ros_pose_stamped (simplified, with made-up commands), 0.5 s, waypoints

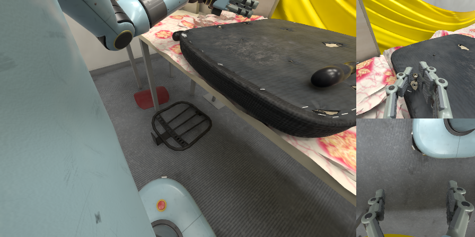R 218 -242 589, 0 0 -100, 0 100 0, 104. L 672 403 853, 77 -58 -24, -61 -79 -5, 12. Camera 123 63 943, 34 52 -78, 83 -55 0
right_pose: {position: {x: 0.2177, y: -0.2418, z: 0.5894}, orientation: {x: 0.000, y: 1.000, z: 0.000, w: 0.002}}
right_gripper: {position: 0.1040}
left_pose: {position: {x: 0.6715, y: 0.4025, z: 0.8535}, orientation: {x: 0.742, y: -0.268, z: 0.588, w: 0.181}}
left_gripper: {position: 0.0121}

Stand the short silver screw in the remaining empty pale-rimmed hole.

right_pose: {position: {x: 0.2169, y: -0.2413, z: 0.5885}, orientation: {x: 0.000, y: 1.000, z: 0.000, w: 0.000}}
left_pose: {position: {x: 0.6715, y: 0.4030, z: 0.8486}, orientation: {x: 0.742, y: -0.268, z: 0.587, w: 0.181}}
left_gripper: {position: 0.0096}
